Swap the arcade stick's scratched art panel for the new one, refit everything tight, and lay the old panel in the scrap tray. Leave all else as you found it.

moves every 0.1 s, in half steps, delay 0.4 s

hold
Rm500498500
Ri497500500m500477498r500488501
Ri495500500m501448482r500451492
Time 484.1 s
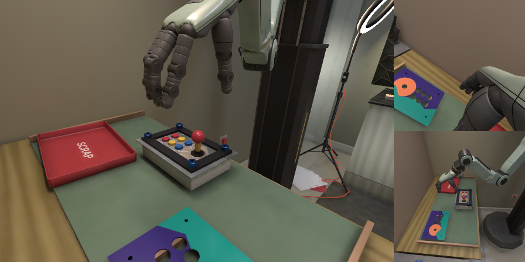C524 R502521342500600500423500436115t519487648i527625649m505626650r484626645e549513430

Ri493500499m502435455r502429465
Rm502452449r503438437
Rm502478463r503470443
hold
Rm501498492r500500491
Ri499500500m500500494r500500498
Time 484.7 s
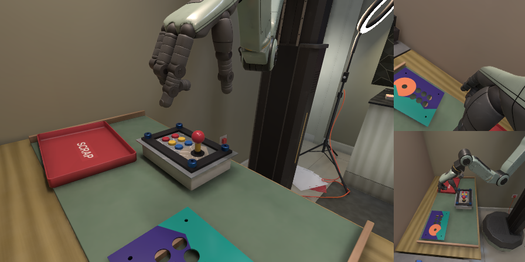C524 R502521342500600500423500436082t519487647i520621650m507555603r486549599e549513430

R500504510500504500500t500503501i500497500
R503510524500510500500t500507501i500494500
R504518544500520500500t500510501i500491500
R504524562500532500500t500511501i500490500
R507530576500544500500t500511500i500490500
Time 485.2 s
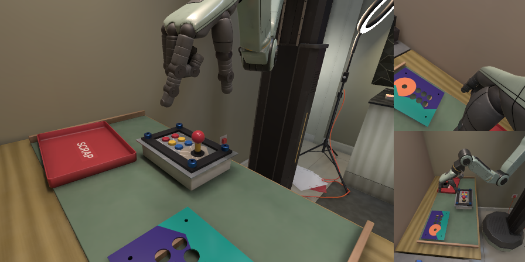C524 R502521343500600500422500437080t520487648i519620650m508553590r486548580e550513431

R509536586502554500500t500511500i500490500
R509538592502556500500t500510500i500489500
R507538592502554500500t500510500i500496500
R507530574502542500500t500510500i500496500
R504520544502524500500t500499500
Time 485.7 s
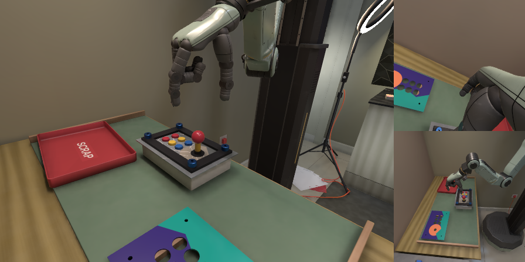C524 R504530364500600499404500472053t520506649i520603650m508553590r486548580e556521441

R501512520502510500500t500509499i501485498m500500498r500500498
R500508506502504500500t500500499i500499500m500499500r501500500
R500506500502502500500t500504500i499500500
Ri499505501m500500501r500500501
R500502500
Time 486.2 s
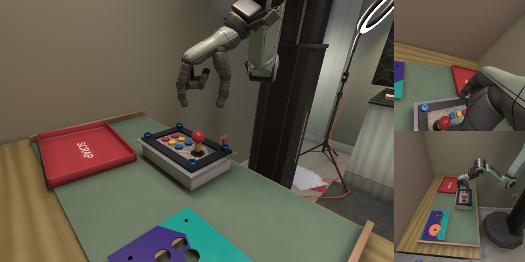C524 R505535377500600499400500499042t520513649i520595650m508553589r486548580e560525451

hold
hold
hold
hold
R500502500e500494502
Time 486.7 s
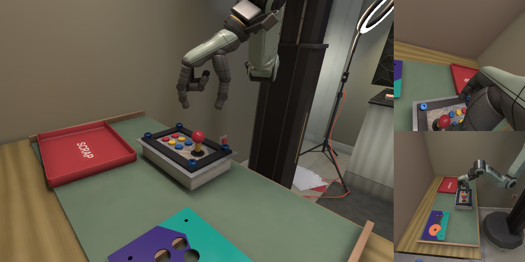C524 R505536377500600500400500499038t520517649i519595650m508553590r487548580e560525451

Re502486506
Re504480510
Re504476512
Re505472514
Re507468514
Re507466516
Re507466516
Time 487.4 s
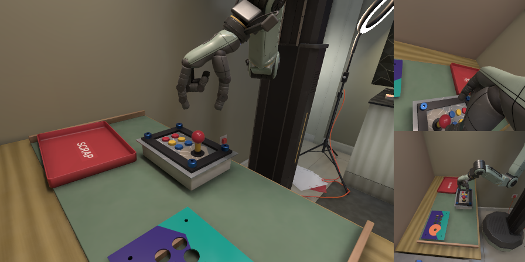C524 R505537377500600500400500499038t520517649i519595650m508553590r487548580e561521453

Re505466514
Re504468512
R500500500500502500500e504472510
R500498500e502476508
Re502482506
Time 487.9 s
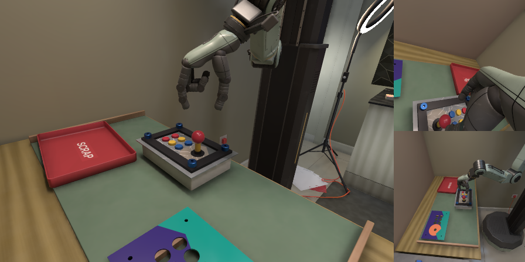C524 R505537377500600500400500499038t520517649i519595650m508553590r487548580e562512457

hold
Re500494504
hold
hold
hold
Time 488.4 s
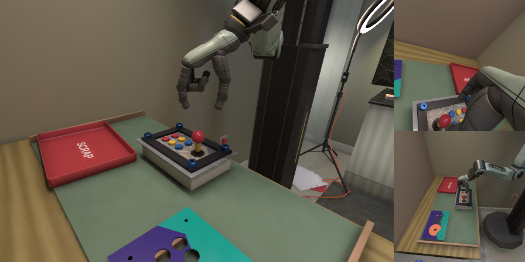C524 R505537377500600500400500500038t520517649i519595650m508553590r487548580e563506459

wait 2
R504498498500498500500 B500500499
B500500497
R504500498 B500500494
R504500498 B500500492
R508500496500498500500 B500500490
R512500492500496500500 B500500488
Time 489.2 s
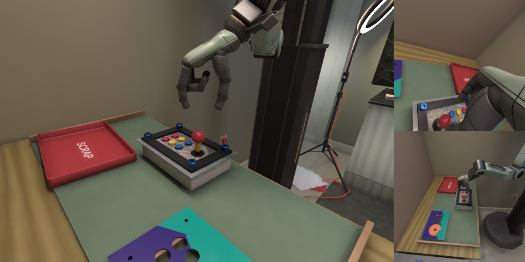C524 R505536377500600500400500500038t520517649i519595650m508553590r487548580e563506459

R516500489500496500500 B500500487
R520500487500496500500 B500500486
R521498483500496500500 B500500484
R523498483500494500500 B500500482
R525500481500494498500 B500500481
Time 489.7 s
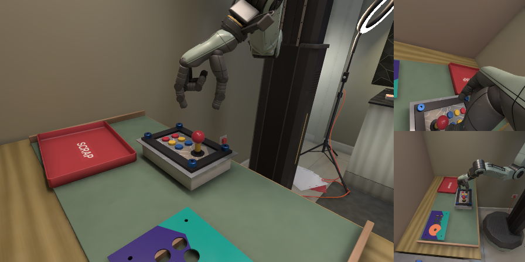C524 R503537379500600500400500501038t520517649i519595650m508553590r487548580e562506460

R527500479500494498500 B500500480
R529498479500492500500 B500500479
R533500477498492500500 B500500478
R535500475498492500500 B500500478
R535500475500490500500 B500500477
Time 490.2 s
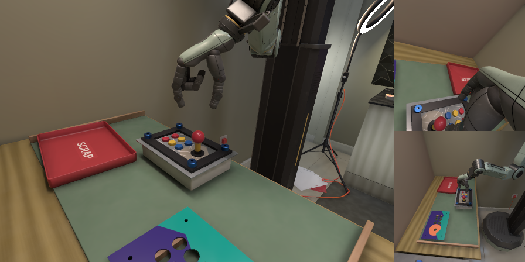C524 R501537380500600500400500503038t520517649i519595650m508553590r487548580e561505460

R537500475500490500500 B500500477
R537500475500492498500 B500500476
R537500473500492498500 B500500477
R537500473500490500500 B500500477
R539500473500490500500 B500500477
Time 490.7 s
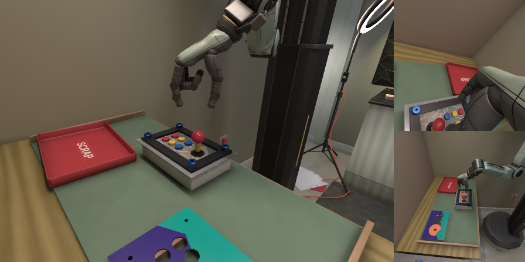C524 R500536381499600500400499503038t520517649i519595650m508553590r487548580e560505461

R539500473500490500500 B500500478
R537500473500492500500 B500500479
R535500475500492498500 B500500480
R535498475498490498500 B500500480
R533498477498492500500 B500500482
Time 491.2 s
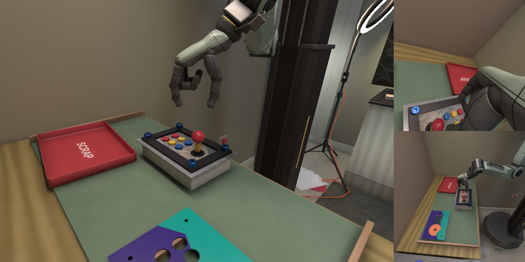C524 R500537381500600500400500504038t520517649i519595650m508553590r487548580e559505461

R531500479500492500500 B500500483
R529500479500492500500 B500500485
R527500479500494500500 B500500486
R525500481500494498500 B500500488
R523500483500494498500 B500500490
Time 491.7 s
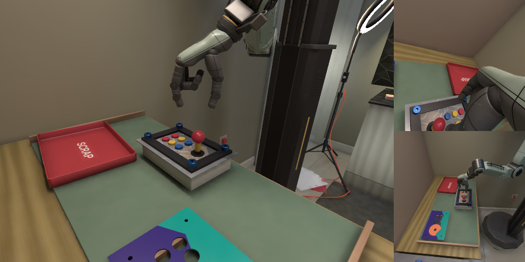C524 R501536380500600500400500503038t520517649i519595650m508553590r487548580e558505461

R519500485500496500500 B500500492
R518500489500496500500 B500500494
R514500491 B500500496
R510500494500498500500
R508500494500498500500
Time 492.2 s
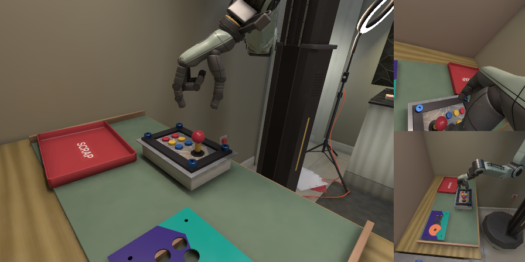C524 R502537379500600500400500502038t520517649i519595650m508553590r487548580e558504461

R506500496
R504498498500498500500
R504500498
hold
R500500500
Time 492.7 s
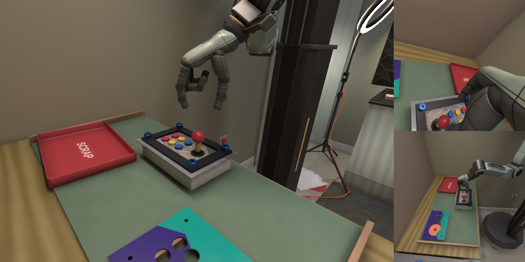C524 R505537377500600500400500500038t520517649i519595650m508553590r487548580e559504461

hold
hold
R496526506500532500500
R492550512500566500500
R492558512500576500500
R492562510500572500500
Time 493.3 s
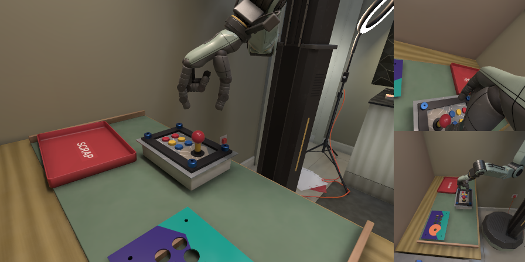C524 R505537377500600500400500500038t520517649i519595650m508553590r487548580e559504461

R494562510500562500500
R496550508500542500500
R498534504500524500500
R500522502500512500500
R500514500500506500500
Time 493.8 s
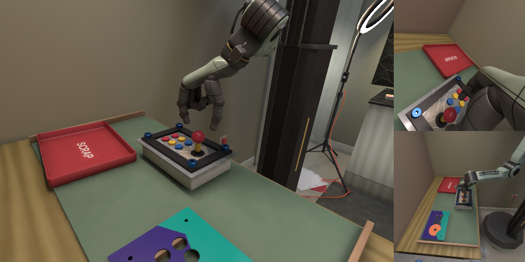C524 R503553380500600500420500560038t520517649i519595650m508553590r487548580e555498448

hold
hold
R500500500
hold
Rt500503500i500498500
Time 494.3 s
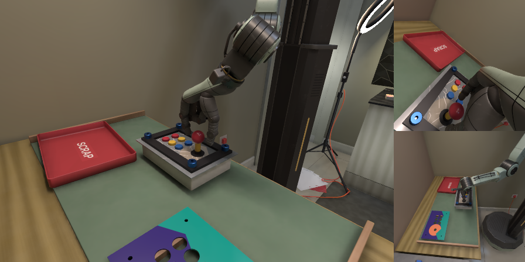C524 R503559381500600500428500570038t520517649i519595650m508553590r487548580e554496444

Rt500506500i500495500
Ri500495500
Rt500505500i500494500
Rt500504500i500494500
Rt499504500i500494500
Rt500505500i501494500
Rt500505500i501494500
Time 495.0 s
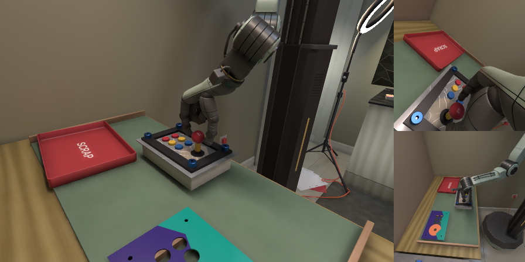C524 R503559381500600500428500570031t520522649i519591650m508553590r487548580e554496444

Rt500505500i500494500
Rt500505500i500494500
Rt500506500i500499500
Rt500501499i500497499
Rt500508498i501490498m500500499r500500499
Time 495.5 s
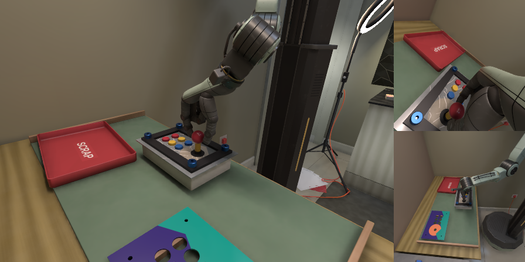C524 R503559381500600500428500569020t520528649i521582650m508553590r487548580e554496444

Rt501514496i502483496m500499496r500500496
Rt501519495i503479494
Rt502518495m500500496r500500496
Rt502518495m500500496r500500497
Rm500500496r500500497
Rm500500496r500500497
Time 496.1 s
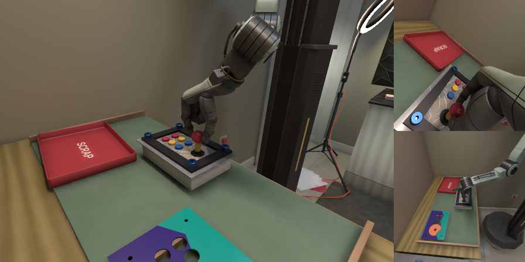C524 R503559381500600500428500569015t519532649i520580650m508552587r487548577e554496444

R502500500500498500500m500500496r500501497
R502500500500492500500
R500498500500482500500m500500496r500501497
R500498500500466500500
R500500500500448500500t500515496i503483495m500501497r500501497
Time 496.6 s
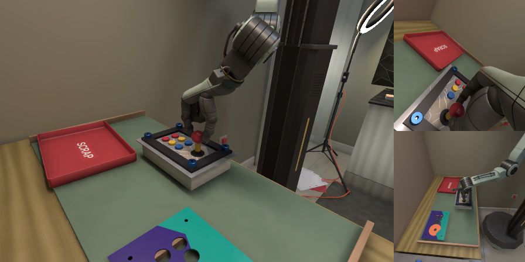C524 R503559381500600500428500569015t519532648i520579650m508552581r487548573e554496445

R500500498498432500500t498517496i503481495
R500500498498420500500t496517496m500502499r500502499
R500500500498418500500i503480494r500502499
R500500500498422500500t495516495
R500500500500428500500t497516496i503481495
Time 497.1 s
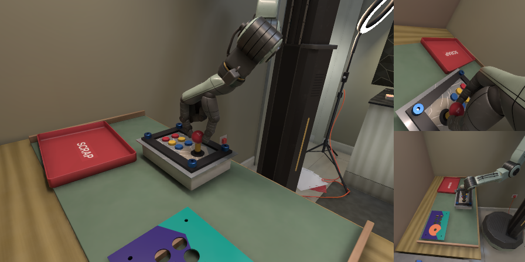C524 R503559381500600500406500535014t524533648i520579650m508553576r487550568e558502456

R500500502500434502500i503480494
R500500502498438500500t500517495
R500500502498440500500i503481494
R500500502498444500500
R500500502500446498500
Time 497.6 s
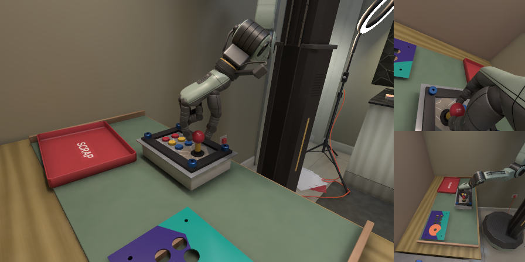C524 R503559380500600501405501470016t519532649i520579650m508554576r486552567e561508475

R500500502500446498500
R498500502498446500500
R498500502498446500500
R498500502500446498500
R498500502502446498500
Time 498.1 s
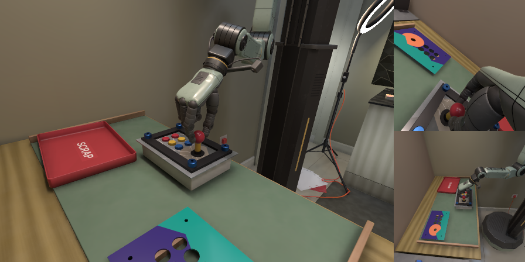C524 R503559380500600501439500420016t519532648i520579650m508554576r486552567e561509481

R498500500500442498500
R498500500500440498500
R498500502500438498500
R498500500500434498500
R498500500502428498500
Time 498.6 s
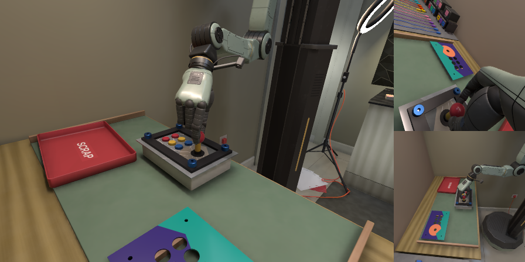C524 R503559381499600500483500402016t520532648i520578650m508554576r486552567e556508478

R498500500502424498500
R498500500502418498500
R498500500502414498500
R498500498502412498500
R498500498502412498500
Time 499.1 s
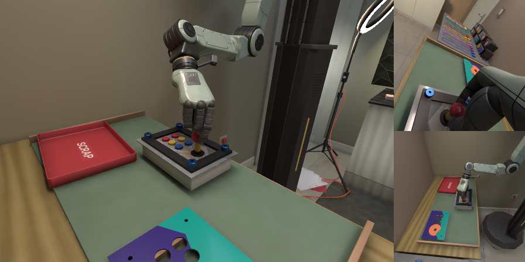C524 R503559381499600500545500411016t520532648i520578650m508554576r486552567e543503467

R498500498502416498500
R498500498502424500500
R500498498502436500500
R500498498504462500500
hold
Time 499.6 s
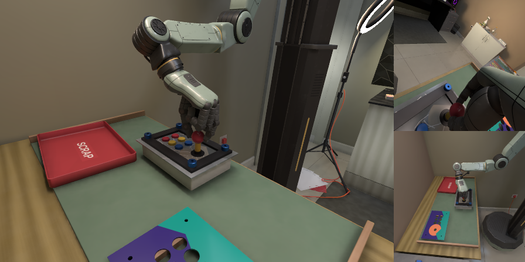C524 R503559381500600499598500480016t521532648i520578650m508554576r486552567e528489447

hold
R500500500500500500500
hold
hold
hold
